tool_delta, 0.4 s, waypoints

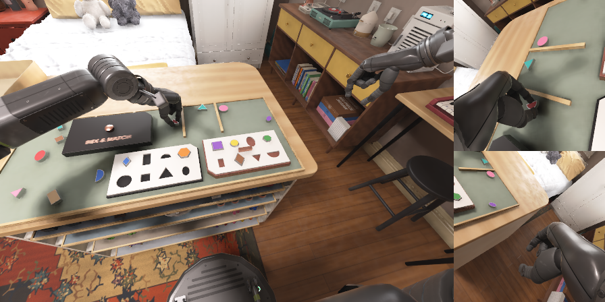R 371 274 404, 0 100 0, -61 0 79, 16, tips 15 25 124, 15 69 126, 6 43 74, -10 40 66, -21 39 60. L -160 393 415, 0 100 0, -52 0 -86, 1, tips 15 -36 124, 16 -60 126, 7 -44 72, -10 -41 64, -21 -39 58. Base. Camera 417, 3 80 60, 100 -3 0

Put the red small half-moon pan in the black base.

R500499500500500499501t500500500i500499500m500500500r500500500l500500500 L509513475500500527499t501491497i501510496m500500496r500500495l501500496 B500500500
